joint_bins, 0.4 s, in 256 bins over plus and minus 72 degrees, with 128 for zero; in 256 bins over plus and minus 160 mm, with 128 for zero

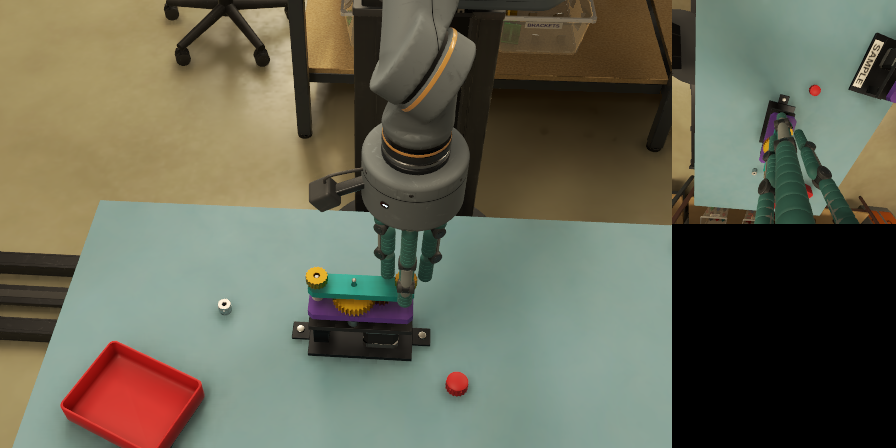R joints 22 -26 38 95 -15 56 -159, 600 -27 120, -1 0 -100, 52 85 -1, 33. Torso joints 816. Base. Camera 1155 -46 857, -65 -7 -76, -8 100 -2

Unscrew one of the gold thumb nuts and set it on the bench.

120 139 127 131 128 126 208 69 128 128 128 128
